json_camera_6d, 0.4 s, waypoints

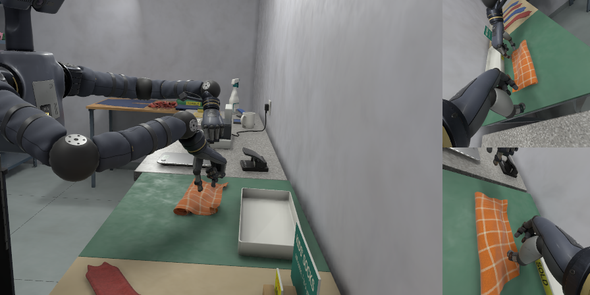R -42 110 1135, -3 97 25, 70 -16 70, 22, tips 15 21 124, 15 73 125, 6 43 74, -10 40 66, -22 39 60. L -49 0 1367, -4 98 21, -12 -21 97, 22, tips 15 -21 124, 15 -73 125, 6 -43 74, -10 -40 66, -21 -39 60. Base. Camera 435, 5 -97 -23
{"right": {"position": [-0.042, 0.110, 1.135], "rotation": [-0.716, -0.198, 0.670, 0.698, -0.158, 0.699], "gripper": 0.022, "thumb": [0.015, 0.021, 0.124], "index": [0.015, 0.073, 0.125], "middle": [0.006, 0.043, 0.074], "ring": [-0.010, 0.040, 0.066], "little": [-0.022, 0.039, 0.060]}, "left": {"position": [-0.049, 0.000, 1.367], "rotation": [-0.992, -0.014, -0.123, -0.118, -0.213, 0.970], "gripper": 0.022, "thumb": [0.015, -0.021, 0.124], "index": [0.015, -0.073, 0.125], "middle": [0.006, -0.043, 0.074], "ring": [-0.010, -0.040, 0.066], "little": [-0.021, -0.039, 0.060]}, "base": [0.000, 0.000, 0.000]}

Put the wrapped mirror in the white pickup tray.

{"right": {"position": [-0.064, 0.099, 1.179], "rotation": [-0.297, -0.239, 0.925, 0.954, -0.039, 0.297], "gripper": 0.022, "thumb": [0.015, 0.020, 0.124], "index": [0.015, 0.073, 0.125], "middle": [0.006, 0.044, 0.074], "ring": [-0.010, 0.040, 0.066], "little": [-0.021, 0.039, 0.060]}, "left": {"position": [-0.064, -0.024, 1.394], "rotation": [-0.992, -0.022, -0.126, -0.118, -0.212, 0.970], "gripper": 0.022, "thumb": [0.015, -0.021, 0.124], "index": [0.015, -0.072, 0.125], "middle": [0.006, -0.044, 0.074], "ring": [-0.010, -0.040, 0.066], "little": [-0.021, -0.039, 0.060]}, "base": [0.000, 0.000, 0.000]}
